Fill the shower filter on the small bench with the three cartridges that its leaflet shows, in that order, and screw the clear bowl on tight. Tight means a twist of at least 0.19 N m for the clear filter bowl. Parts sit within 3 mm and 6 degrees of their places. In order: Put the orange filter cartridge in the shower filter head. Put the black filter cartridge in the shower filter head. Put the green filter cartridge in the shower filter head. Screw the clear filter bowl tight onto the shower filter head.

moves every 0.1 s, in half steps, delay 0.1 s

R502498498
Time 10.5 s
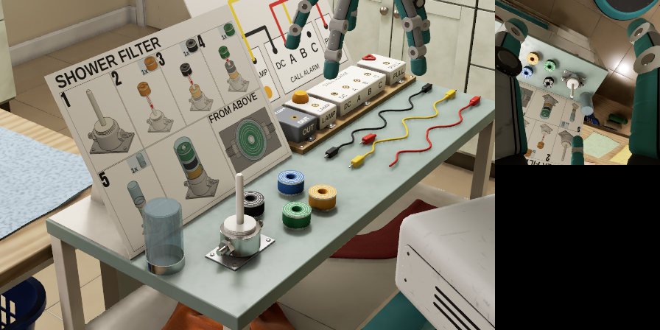C529 R536597497500600500408500461158t500410647i585472647m553573647r447573647l415472647e581487418

R503508505t500504500i496501500m498497500r502497500l504501500
R503524517500496500500t500507500i493502500m496494500r504494500l507502500
R500540529500494500500t500510500i491503500m494492500r506492500l509503500
R499550535500494500500t500510500i491503500m494492500r506492500l509503500
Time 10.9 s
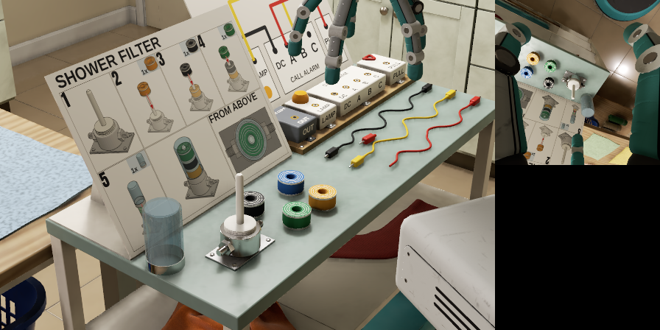C529 R536600499500600500409500459153t500416647i580474647m550568647r450568647l420474647e579488421

R499554536500494500500t500509500i490503500m494492500r506492500l510503500
R498554538502494502500t500506500i490504500m494491500r506491500l510504500
R499554536502492502500t500505500i490504500m494491500r506491500l510504500
R499554536502492500500t500505500i490504500m494491500r506491500l510504500
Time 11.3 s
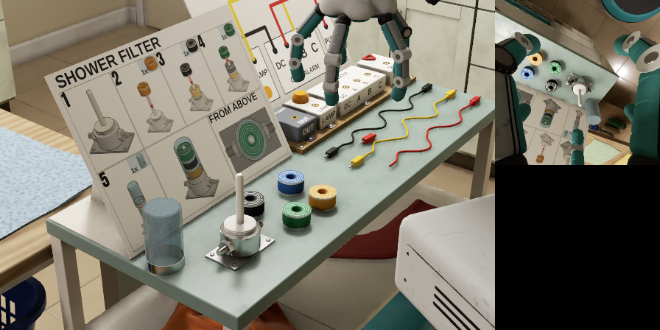C529 R535614509500600499411500454126t500427647i566479647m541556647r459556647l434479647e573494434

R499554536502494500500t500506500i490503500m493491500r507491500l510503500
R498554538502494500500t500507500i489503500m493491500r507491500l511503500
R499554536500492500500t500508500i489503500m493491500r507491500l511503500
R499554536500492500500t500509500i489503500m493491500r507491500l511503500
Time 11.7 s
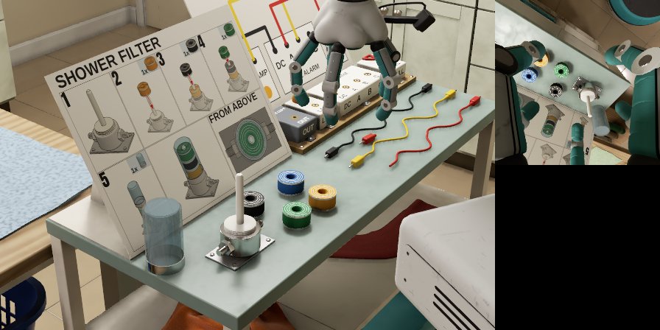C529 R534625517500600499413500450106t500434647i556482647m534547647r466547647l444482647e570499443

R498554538502494500500t500509500i489504500m493491500r507491500l511504500
R499554536502494500500t500509500i489504500m493491500r507491500l511504500
R499554536502494500500t500509500i495502500m497495500r503495500l505502500
R499554536502494502500t500510500i495502500m497495500r503495500l505502500
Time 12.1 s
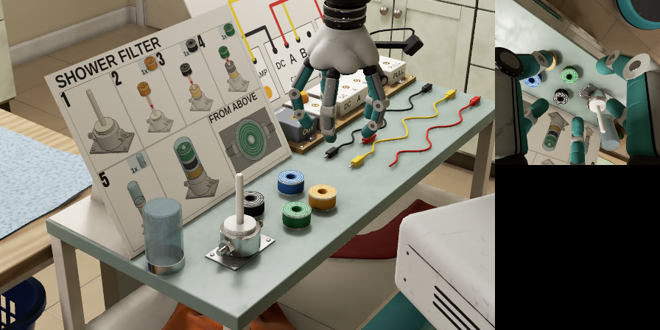C529 R533638525501600499416500445081t500445647i543486647m526537647r474537647l457486647e566509453

R499554536500492502500t500510500i496501500m498497500r502497500l504501500
R499554536500492500500t500504499i498500499m499499499r501499499l502500499
R499554535502494500500t500507498i488504497m493490497r507490497l512504497
R499556535502494500500t500502500i499500500m499499500r501499500l501500500
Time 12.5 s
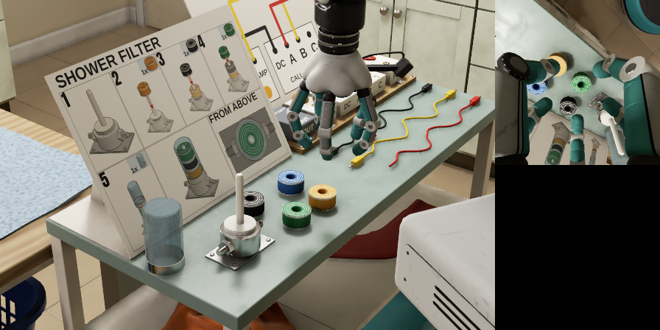C529 R532650534500600499419500441069t500455647i539487647m524533647r476533647l461487647e564520462

R497556532502494500500t500501500i499500500m499499500r501499500l501500500
R498558530502494500500t500508498i491503497m495493497r505493497l509503497
R499554524502496500500t500502500i502499500m502502500r498502500l498499500
R501548516t500501501
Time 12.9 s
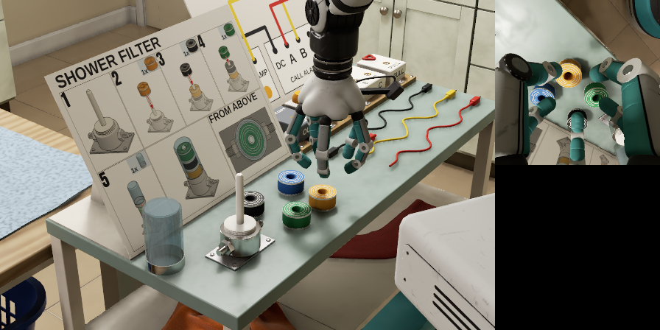C529 R532664541500600499422500437055t500461645i532489645m520527645r480527645l468489645e562532470

R500530508502498500500i507498502m504506502r496506502l493498502
R502512500
hold
R502496498
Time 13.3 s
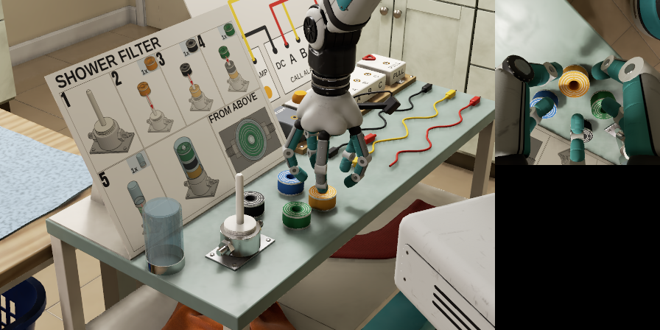C529 R532670543501600500423500436064t500460647i538488646m523532646r477532646l462488646e561538472

hold
R502506500
R502518500
R502530500
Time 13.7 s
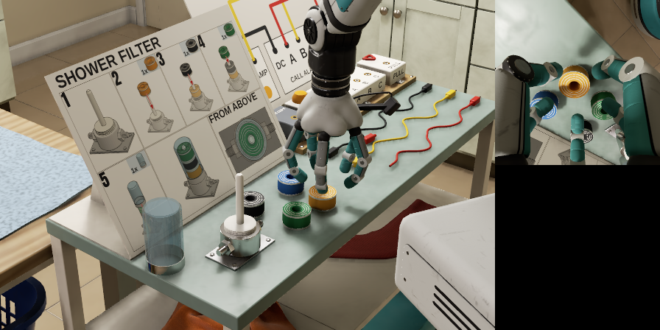C529 R531671543500600500423500436064t500460647i538488646m523532646r477532646l462488647e561539473

R502538500
R502536500
R502530498
R502518500
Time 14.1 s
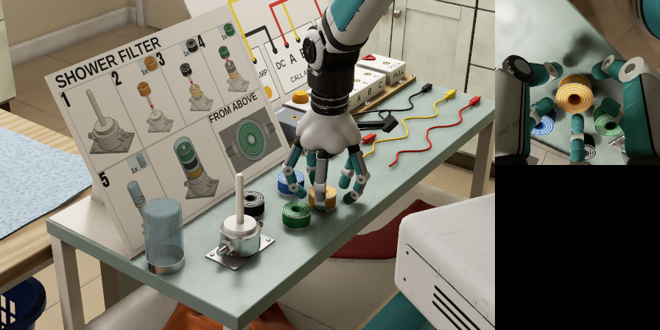C529 R531679543501600500423500436064t500460647i538488646m523532646r477532646l462488647e560546475

hold
R502500498
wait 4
R502496498
hold
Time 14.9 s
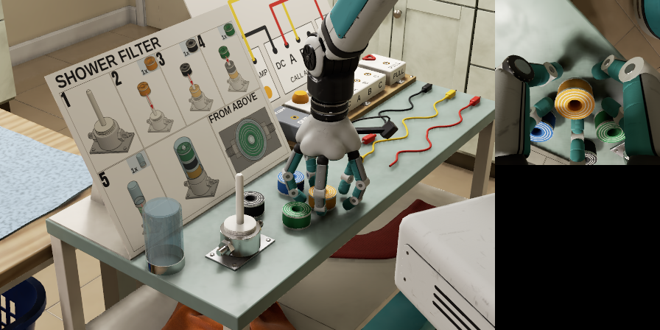C529 R531680543500600500423500436064t500460647i538488646m523532646r477532646l462488647e560547475

hold
Rt500501500
Rt500504500i497501500m498497500r502497500l503501500
Rt500508500i493502500m496494500r504494500l507502500
Rt500510500i490503500m494492500r506492500l510503500
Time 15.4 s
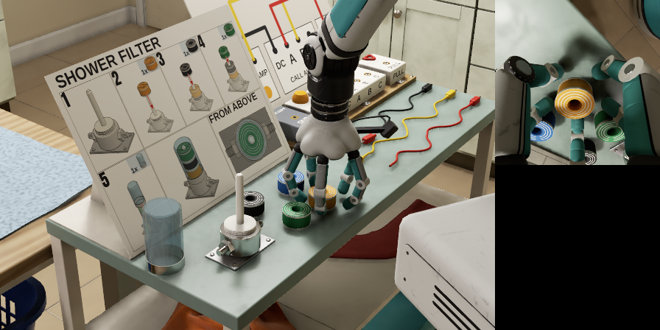C529 R531680543500600500423500436061t500462647i537488647m523531646r477531646l463488647e560547475

Rt500511500i489504500m493491500r507491500l511504500
Rt500506500i495502500m497496500r503496500l505502500
Rt500504500i495502500m497496500r503496500l505502500
Rt500506497i493502497m496494497r504493497l508503497
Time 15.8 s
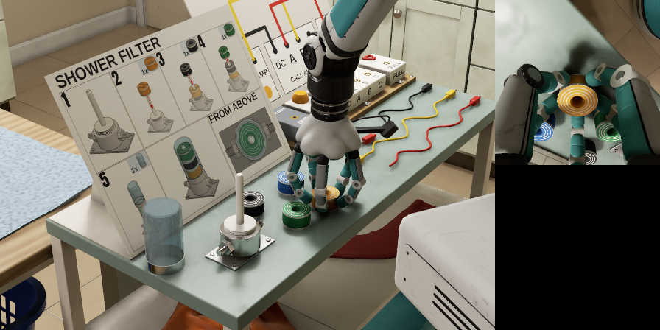C529 R531680543500600500423500436043t500472647i528491647m517524647r483525647l472491647e560547475

Rt500514493i482506491m489484491r511484491l519506491
R502498498t500520490i474508485m484478485r516477485l526509485
Rt500517492i477507488m486480488r515479487l523508487
R502484498m486480488
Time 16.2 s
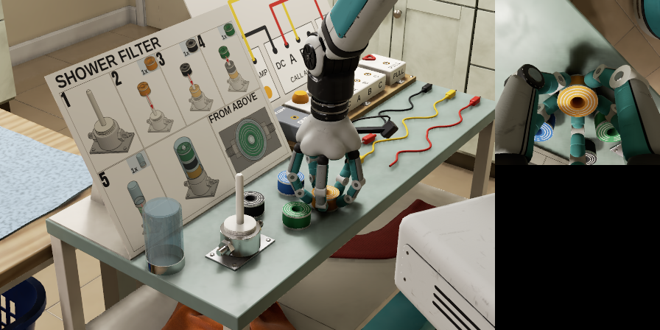C529 R531680543500600500423500436039t500474646i526491646m516523646r484524646l474491646e560547475

R502464498t500516492r514479487
R492442488i478508488
R475424472
R459420459
